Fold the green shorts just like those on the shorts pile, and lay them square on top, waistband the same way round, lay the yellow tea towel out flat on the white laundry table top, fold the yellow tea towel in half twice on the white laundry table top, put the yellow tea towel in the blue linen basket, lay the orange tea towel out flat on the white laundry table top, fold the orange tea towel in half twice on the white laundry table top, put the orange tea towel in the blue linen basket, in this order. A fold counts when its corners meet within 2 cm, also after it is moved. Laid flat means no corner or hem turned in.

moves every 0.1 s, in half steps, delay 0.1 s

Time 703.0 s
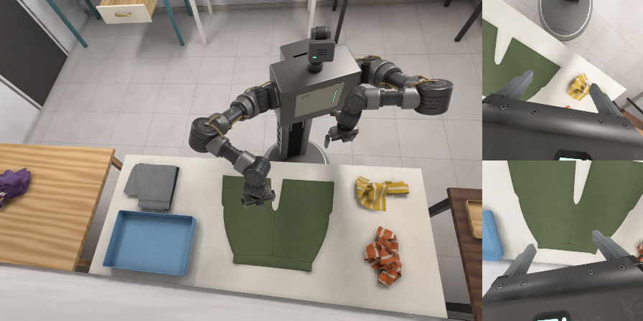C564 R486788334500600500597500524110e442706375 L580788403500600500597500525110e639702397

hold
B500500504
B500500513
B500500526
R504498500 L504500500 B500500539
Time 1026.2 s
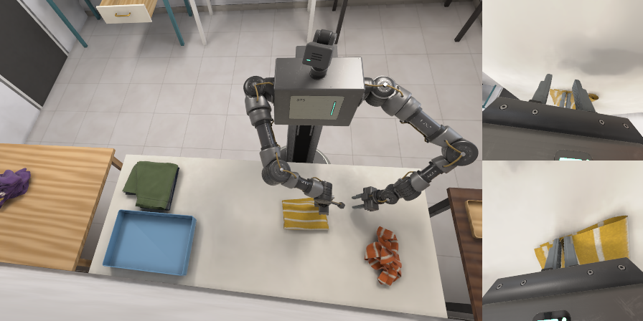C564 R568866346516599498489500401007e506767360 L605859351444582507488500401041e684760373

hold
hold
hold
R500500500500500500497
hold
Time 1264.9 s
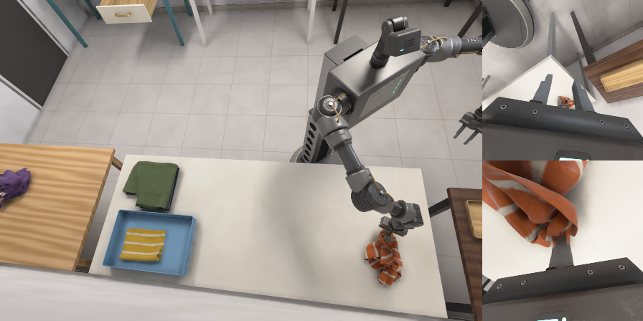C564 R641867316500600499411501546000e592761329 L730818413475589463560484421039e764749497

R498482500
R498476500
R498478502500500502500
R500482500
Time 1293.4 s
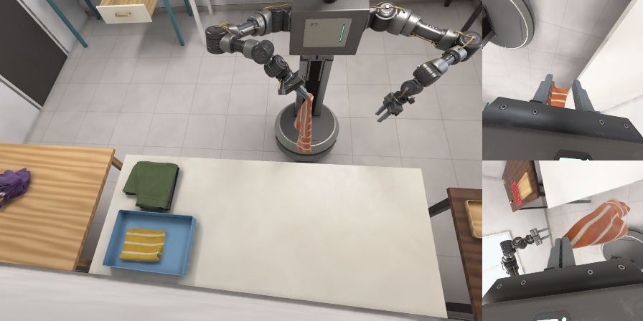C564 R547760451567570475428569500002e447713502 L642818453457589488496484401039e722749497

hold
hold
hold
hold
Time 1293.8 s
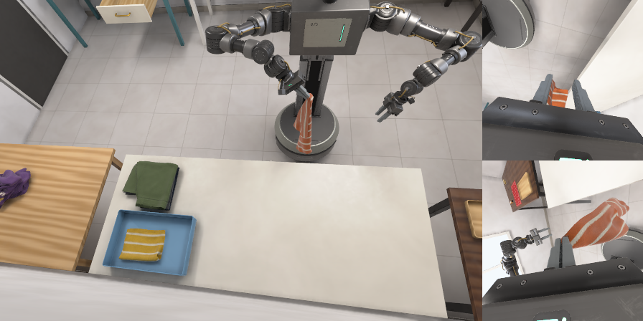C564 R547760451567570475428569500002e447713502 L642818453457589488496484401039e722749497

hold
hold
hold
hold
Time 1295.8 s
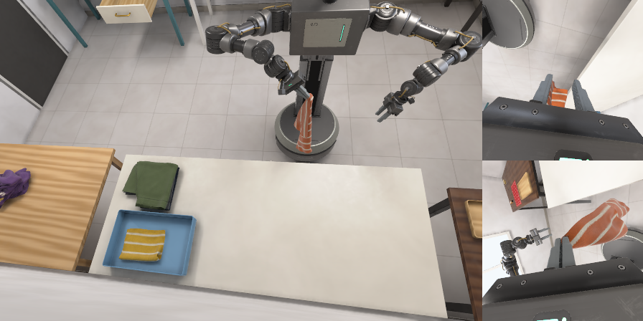C564 R547760451567570475428569500002e447713502 L642818453457589488496484401039e722749497

hold
hold
hold
hold
hold
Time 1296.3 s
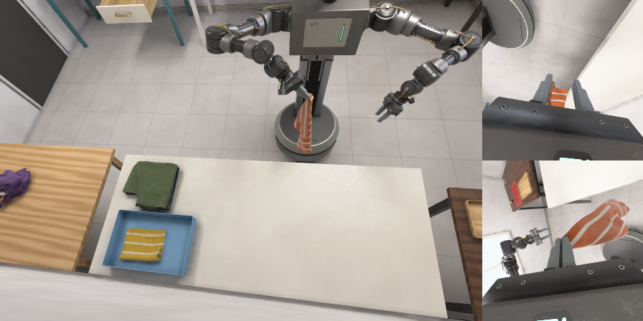C564 R547760451567570475428569500002e447713502 L642818453457589488496484401039e722749497

hold
hold
R500500500500496500500 L498500498500500504500
R500500500500494500500 L493500495501500510500
R500500500500490500500 L489502491504500516500
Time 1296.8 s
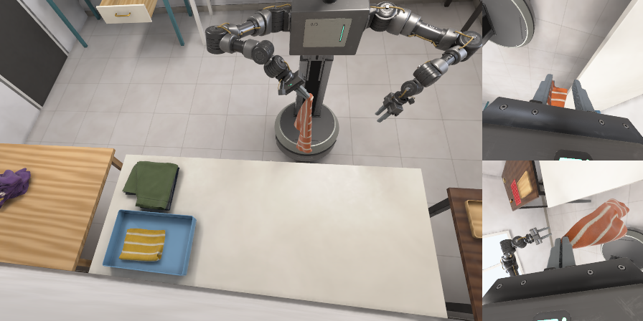C564 R547760451568570476428569498002e447713502 L642818453454588488496485401039e722749497

R500498500500486500500 L485502487504502522500
R500498500500484500500 L483504488504502524500
R500500502500484500500 L479502488504502524500
R500500502500484500500 L475502488504500524500
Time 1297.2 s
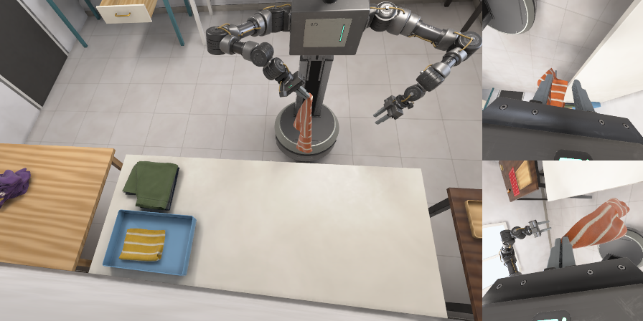C564 R547760451570570483429569490002e447713501 L638818450441580492497488401039e723752499

R500500500500484500500 L473502491504500524497
R500500500500484500500 L471504491504502524500
R500500500500484500500 L471504491502502524500
R500500500500484500500 L469504491504500524500
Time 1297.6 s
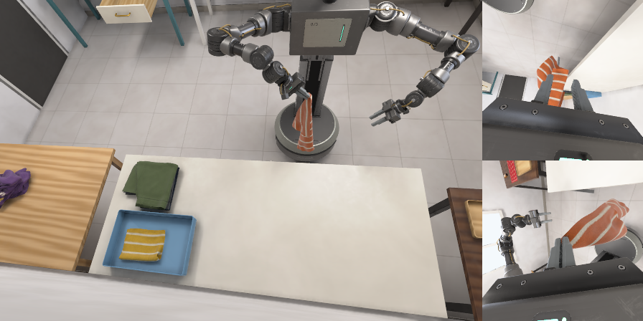C564 R547760451571570492430569482002e449714500 L632819448428569495498490400036e722756499

R498500500500484500500 L467504491504500524500
R500500500500484500500 L465504491504502524500
R500498500500484500500 L463504494504502524500
R500498500500484500500 L463504494504500524500
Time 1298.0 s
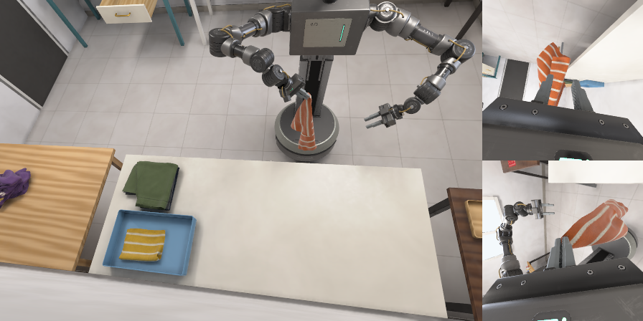C564 R547760451572570500433569474002e451713498 L625820447417556498499494400036e720761497

R500498500500482500500 L463504494504500524500
R500500502500482500500 L461504494502502524500
R500500500500482500500 L461504494502502524497
R500500500500478500500 L457504492502502524500
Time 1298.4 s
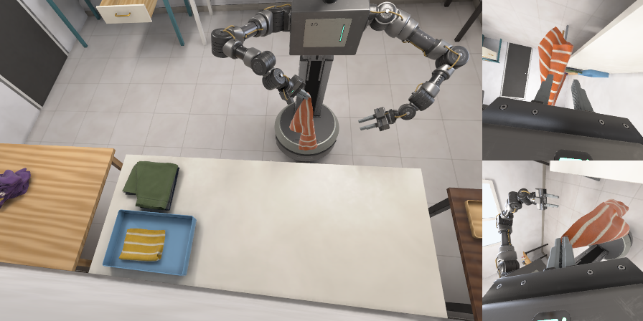C564 R547760451571570510437569466002e454712495 L617821445409541500498496400036e716768495

R500500500500476500500 L453504493502502524500
R500500500500476500500 L449506495502502522500e470536483
R500500500500476500500 L447506497504502522500e468538483
R500500500500476500500 L443506498502502524500e464544485
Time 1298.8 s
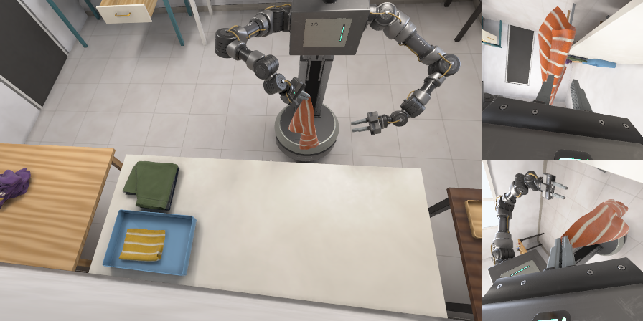C564 R547760451568570522444569455002e460709492 L606822444403525502497498400033e710776491

R500500502500478500500 L441504498502502524500
R500498502500478500500 L441504498502502522497
R500500500500478500500 L441504498502502520500
R500500500500478500500 L442506500502500520500
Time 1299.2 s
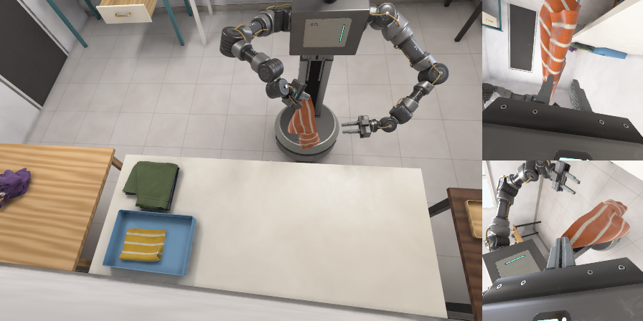C564 R547760451564570533452569447002e467706489 L594823443401509505495499400030e701786488

R500500500500480500500 L444506500502500520500
R500500502500484500500 L454504501502502516500
R500500502500488500500 L466502501501502512500
L484500500
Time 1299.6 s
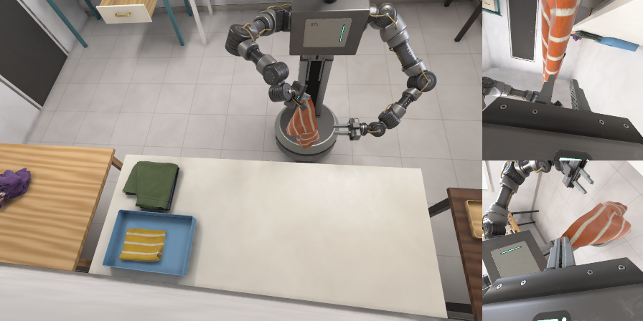C564 R547760451559570540458570442002e474702487 L584824443400497506494500400030e693794487

R500498500
hold
hold
L500500500
hold
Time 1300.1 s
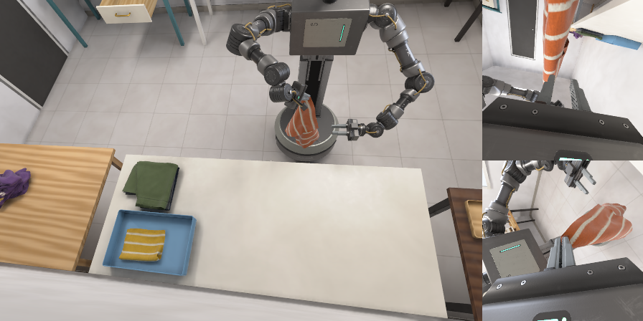C564 R547760451559570541459569441002e474702486 L583824443400496506494500400030e692795487

hold
hold
hold
hold
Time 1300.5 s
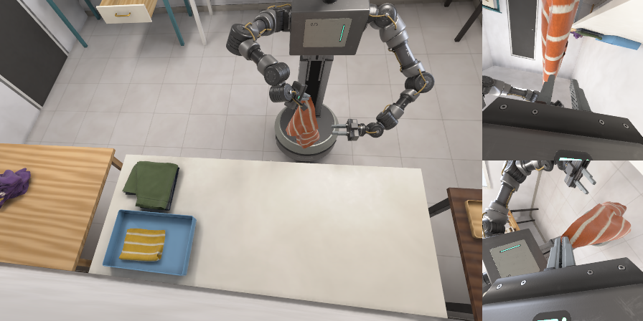C564 R547760451559570541459570441002e474702486 L583824443400497505495500400030e692795487

hold
hold
hold
hold
L498496504498496496500
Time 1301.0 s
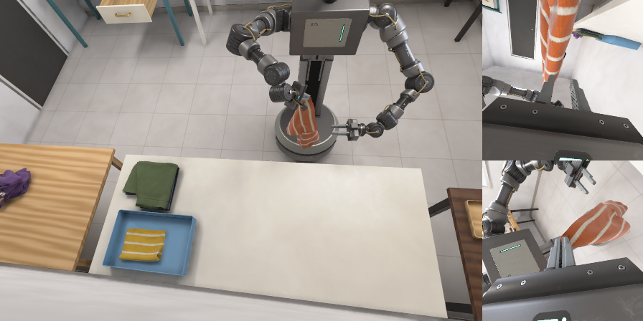C564 R547760451559570541459570441002e474702486 L583824443400497505494500400030e692795487

L495494507495494492500
L491490509495490488500
L485490512493488487497
L481492510492486485500
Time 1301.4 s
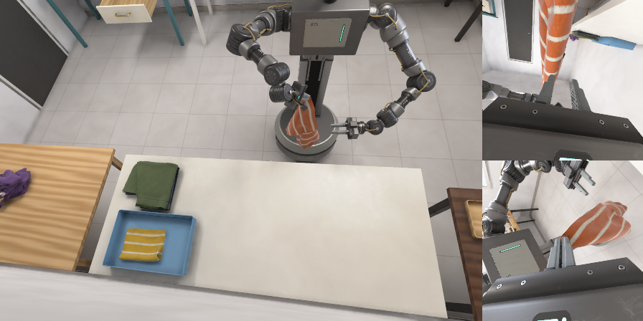C564 R547760451559570541459570441002e474702486 L582823445400503500500497400030e695793488

L477494508492486485500
L473496507492486485500
L470498505492486485500
L466500503493490489500
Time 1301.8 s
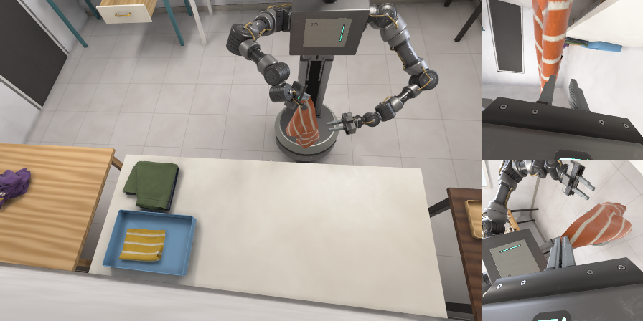C564 R547760451559570541459570441002e474702486 L577822446402514489510491401027e696793488

L464502502495494492500
L470504497498496496500e479504486
L478504496
L488502497
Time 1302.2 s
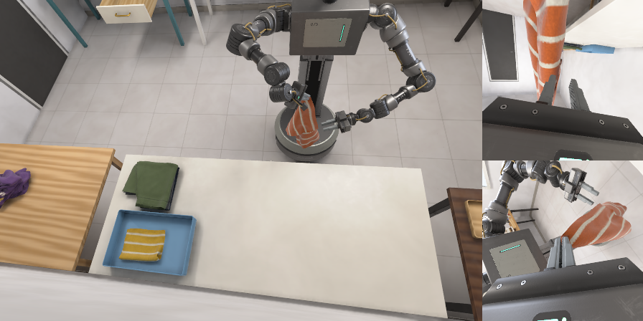C564 R547760451559570541459569441002e474702486 L570822446403518484513487402027e692794486

hold
L500500500
hold
hold
L496500500
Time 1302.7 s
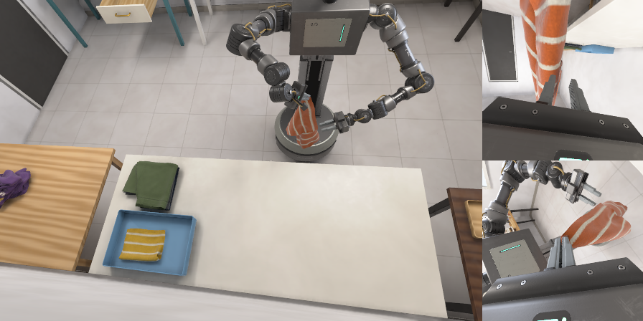C564 R547760451559570541459569441002e474702486 L569823446403518484514487402027e691794486

L490502499
L484506498
L482506498
L480506496
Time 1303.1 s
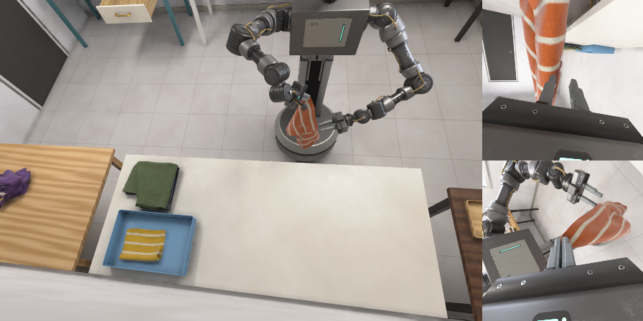C564 R547760451559570541459569441002e474702486 L567823446403518484513487402027e689795485

L480506496
L484506498
L490504499
hold
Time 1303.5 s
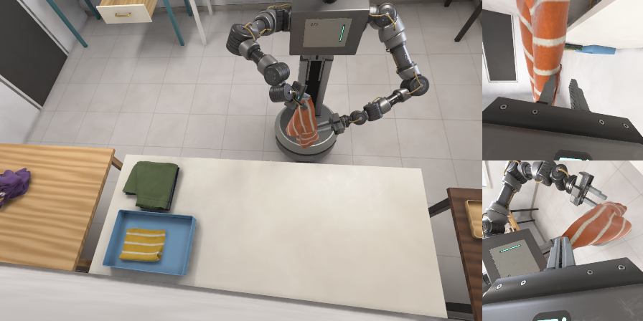C564 R547760451559570541459570441002e474702486 L563825445403518484513487402027e685797484

L498500500
hold
hold
hold
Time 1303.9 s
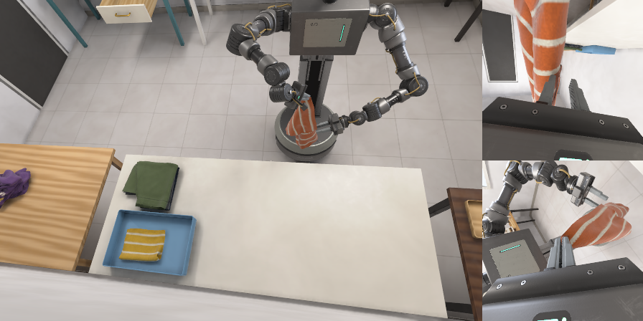C564 R547760451559570541459569441002e474702486 L562825445403518484513487402027e685797484

hold
hold
hold
hold
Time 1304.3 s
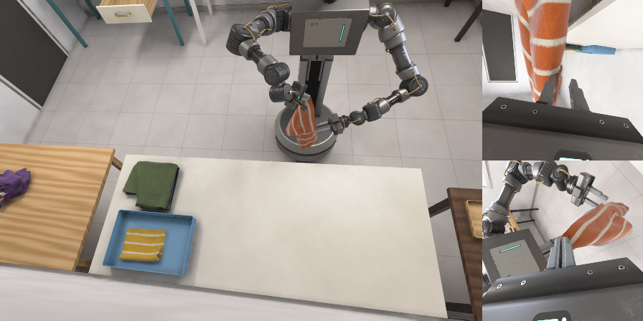C564 R547760451559570541459570441002e474702486 L562825445403518484513487402027e685797484

hold
hold
hold
hold
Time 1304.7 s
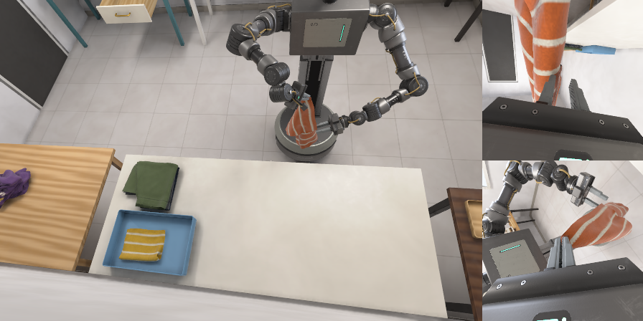C564 R547760451559570541459570441002e474702486 L562825445403518484513487402027e685797484

hold
hold
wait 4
L498500500
L496500498500502498497
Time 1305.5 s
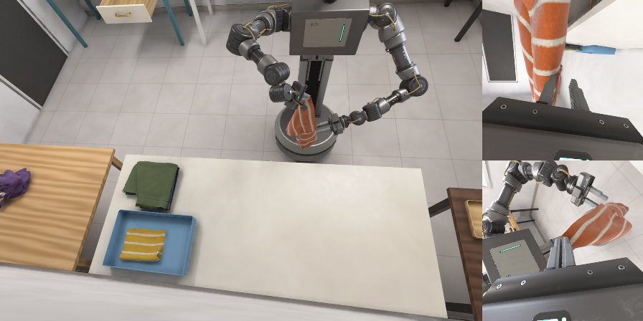C564 R547760451559570541459570441002e474702486 L562825445403518484513487402027e685797484

L494500497
L492500497500500500490
L492502501
L492502503500500500496
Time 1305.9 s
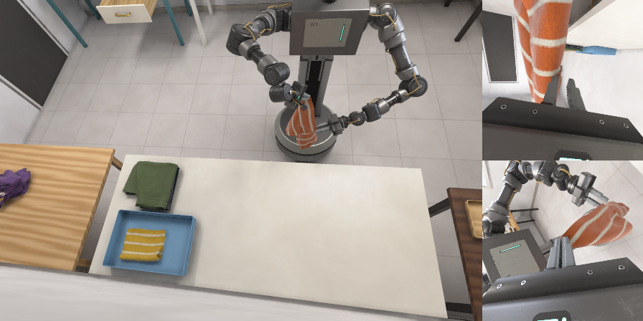C564 R547760451559570541459570441002e474702486 L561825444403519485513487402017e684797483

L494500503
L494500501
L496500500
hold
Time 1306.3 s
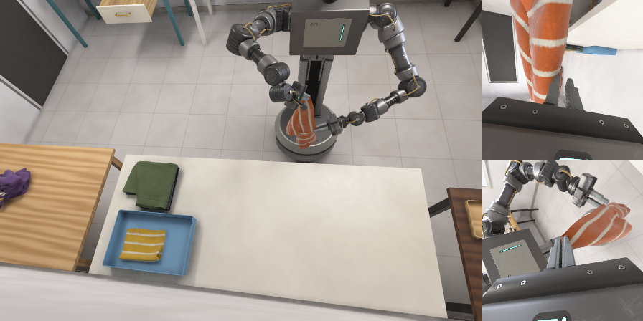C564 R547760451559570541459569441002e474702486 L560825445403519485513487402013e683797482

hold
L500500502500500500487
hold
hold
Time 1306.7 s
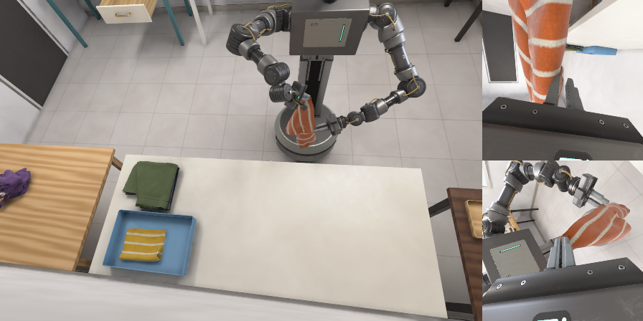C564 R547760451559570541459570441002e474702486 L560825445403519485513487402013e683797483

hold
hold
hold
hold
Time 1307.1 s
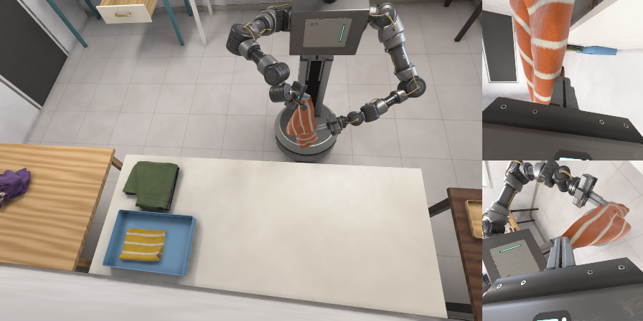C564 R547760451559570541459570441002e474702486 L560825445403519485513487402002e683797483

hold
hold
hold
hold
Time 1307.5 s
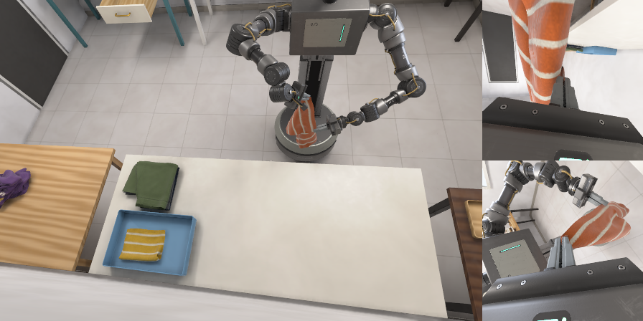C564 R547760451559570541459570441002e474702486 L560825445403519485513487402002e683797483

hold
hold
hold
hold
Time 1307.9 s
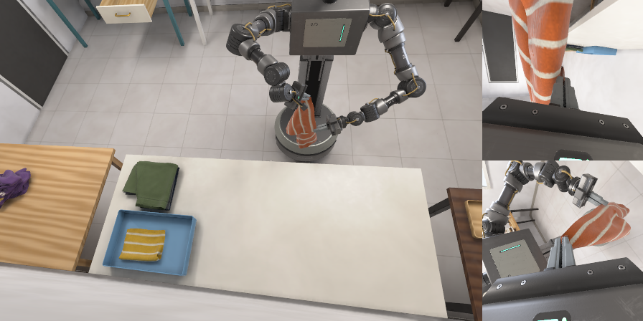C564 R547760451559570541459570441002e474702486 L560825445403519485513487402002e683797483

R498502502500504500500 L508498499501500494500
R496506502500508502500 L516498498501500488500
R494508501500512502500 L524496498500502482500
R492510501502514504500 L530494499502502476500
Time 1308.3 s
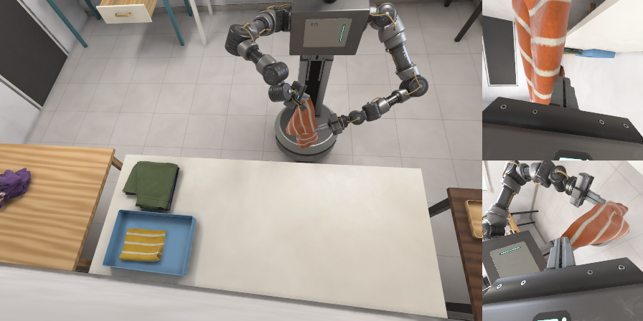C564 R546761451560570538455569444002e471703487 L562825444405526485511487402002e685794481

R490514501502516504500 L534490499503502474500
R490514503502518504500 L534490499503504474500
R490514503502518504500 L536488498503504474500
R492512501502518504500 L536486500503502472500
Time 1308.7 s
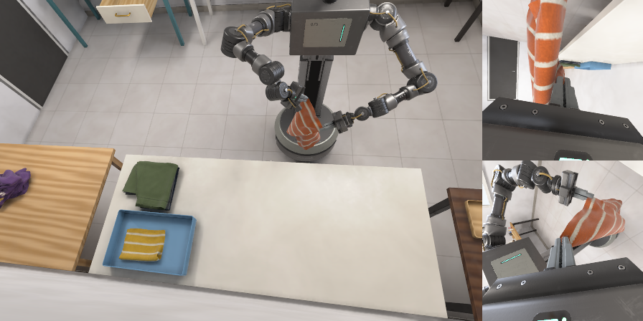C564 R544764451563571531446569451002e465707489 L570823444411544488507487401002e689783477

R492512501502518504500 L538484500503502472500e512438475
R492512503502518504500 L538480498501504472500e510434475
R492512503503516506500 L538478498501504474500
R490512501503518506500 L538474500503502474500
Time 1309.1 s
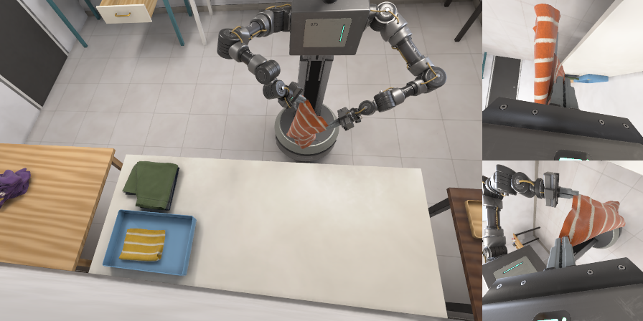C564 R542767451564573524438568460002e460710491 L578819444421561490503487401002e691770472

R490514501502518504500 L536472500503502474500
R490514501502518504500 L536470500503504472500
R492512503502516504500 L532468501503504472500
R492512503503518506500 L532464501503502472500
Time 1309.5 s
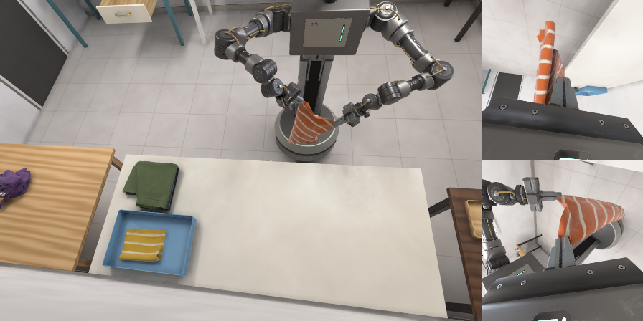C564 R541770452564575518432566469002e456713493 L586813444435575492499489401002e690758468

R492514501503518506500 L532462501503502474500
R492512503500518504500e485500514 L528462503503504474500
R490512503502518504500e483502514 L526462501503504472500
R490512503502518504500 L522460502501504472500
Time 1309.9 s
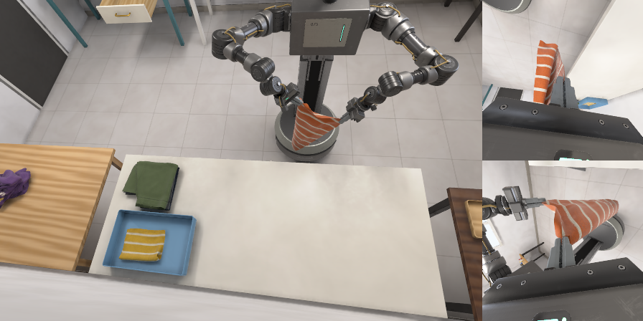C564 R539773452563577510426564480002e453713496 L592805444451587495496492400002e685745464

R490514501502516504500 L520460502501502472500e460422484
R490514501503518506500 L518460502503502472500e461408488
R492514501503518506500 L516460502503502474500e453408493
R492512501503518506500 L513460505503504474500e447416495
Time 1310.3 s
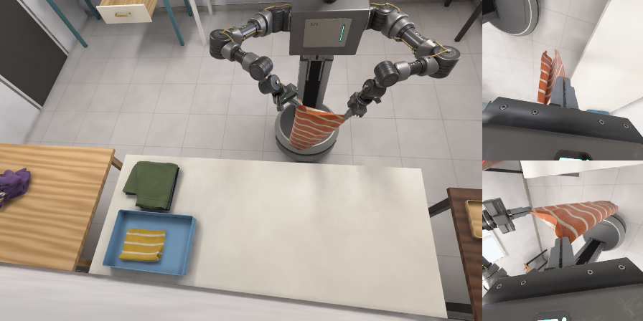C564 R537776452562579503422562491002e450715498 L596796444469595497493494400002e677727461

R490512503502518504500 L509462505503504474500e442414500
R490514503502518504500 L506464503503502472500e438418502
R490514503502516504500 L504466504501502472500e434422507
R492512501502516504500 L502466504501502474500e433426511
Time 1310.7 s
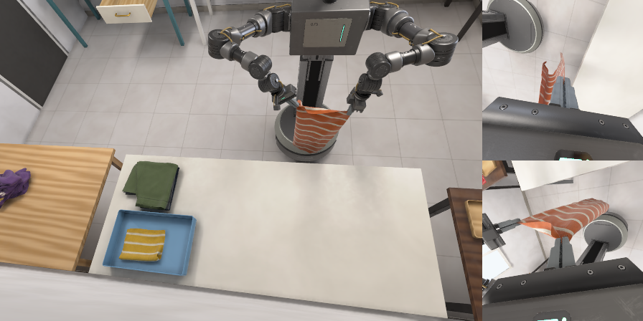C564 R535779453559580497420560502002e448716499 L598789445488599499490498401002e664710462

R494510501500514504500 L502472504502502478500e443440512
R496508500500510504500 L502480502502502484500e457458510
R498504500500506502500 L502492502e477480506
hold
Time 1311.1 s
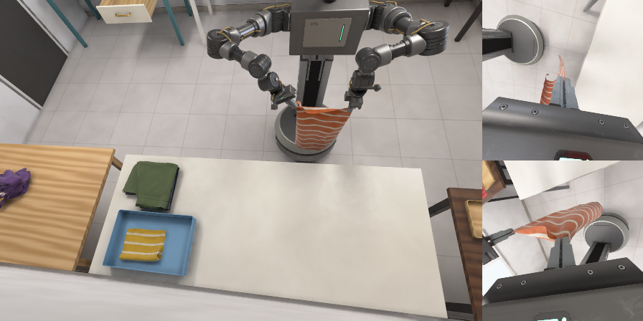C564 R534780453557582493419558508002e447717500 L598784445500600500489500401002e655701464

R502498500
L502500500500500500500
hold
hold
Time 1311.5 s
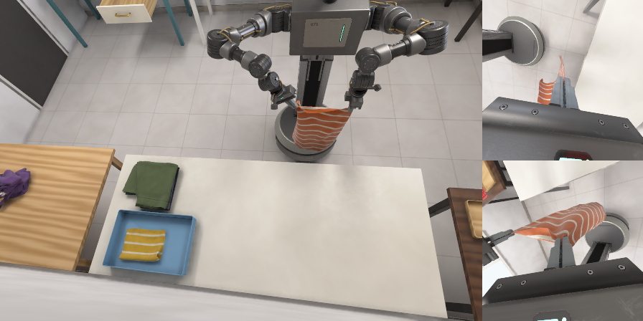C564 R534780453557582493419558509002e447717500 L598784445500600500489500401002e655701464

hold
hold
hold
hold
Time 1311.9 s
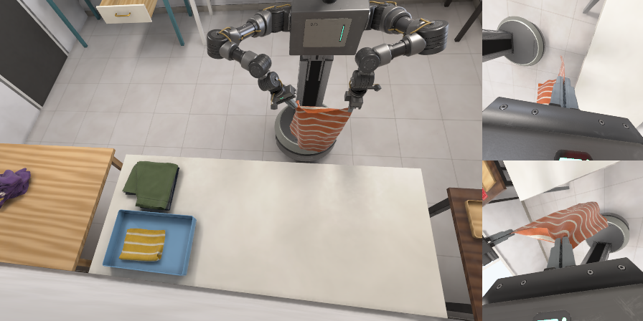C564 R534780453557582493419558509002e447717500 L598784445500600500489500401002e655701464

hold
hold
hold
hold
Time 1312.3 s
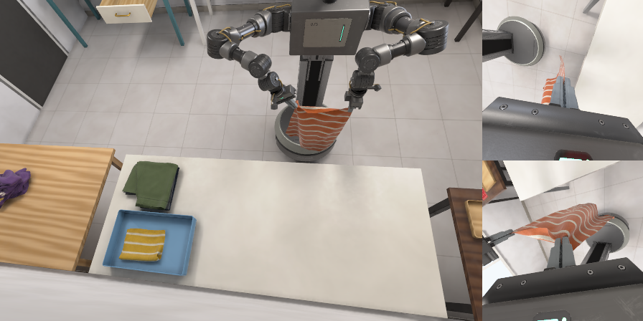C564 R534780453557582493419558508002e447717500 L598784445500600500489500401002e655701464

hold
hold
hold
hold
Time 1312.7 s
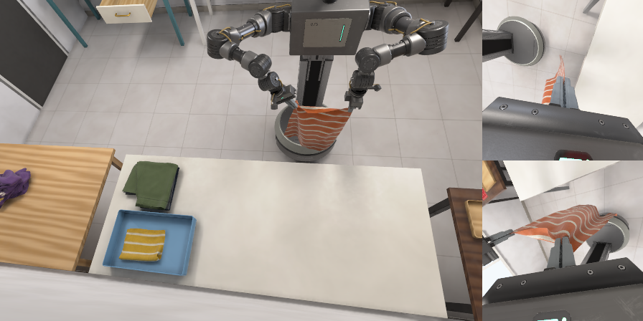C564 R534780453557582493419558509002e447717500 L598784445500600500489500401002e655701464

hold
hold
hold
hold
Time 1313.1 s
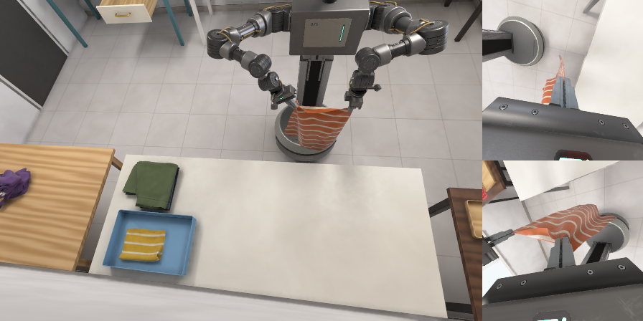C564 R534780453557582493419558508002e447717500 L598784445500600500489500401002e655701464

hold
hold
hold
hold
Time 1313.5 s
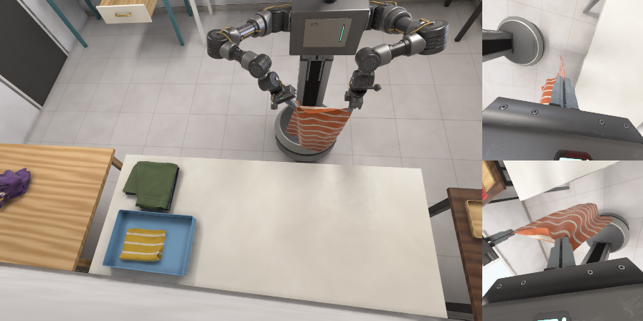C564 R534780453557582493419558509002e447717500 L598784445500600500489500401002e655701464

hold
hold
hold
hold
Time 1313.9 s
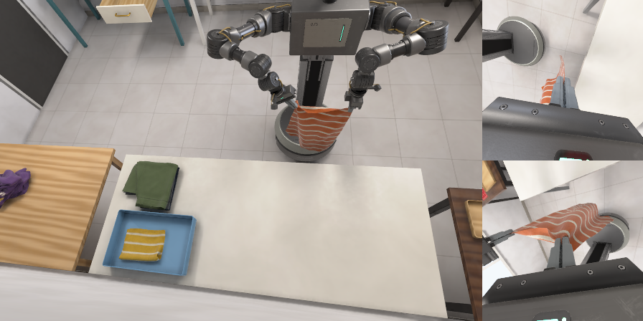C564 R534780453557582493419558508002e447717500 L598784445500600500489500401002e655701464

hold
hold
hold
hold
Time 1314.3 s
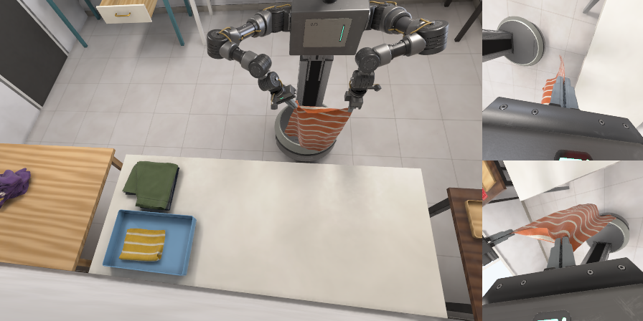C564 R534780453557582493419558509002e447717500 L598784445500600500489500401002e655701464

hold
hold
hold
hold
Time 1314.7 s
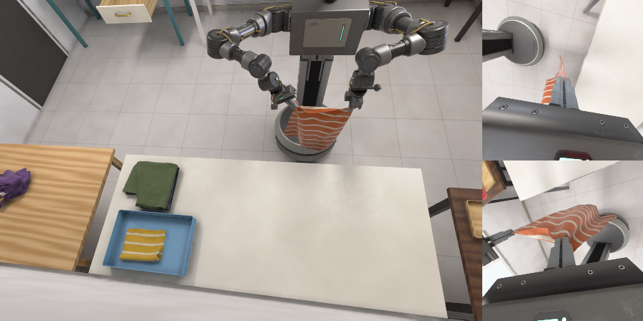C564 R534780453557582493419558509002e447717500 L598784445500600500489500401002e655701464

hold
hold
hold
hold
